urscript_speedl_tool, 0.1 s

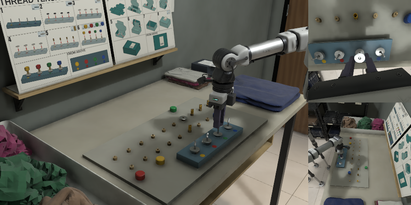R 226 507 983, -1 100 0, 52 0 86, 31. Base. Camera 597, 0 40 92, 100 0 0

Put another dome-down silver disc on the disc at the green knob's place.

speedl(in_tool([0.005, 0.005, 0.074, 0.00, 0.00, 0.00]), a=5)
rq_move(197)
set_base([0.000, 0.000, 0.00])
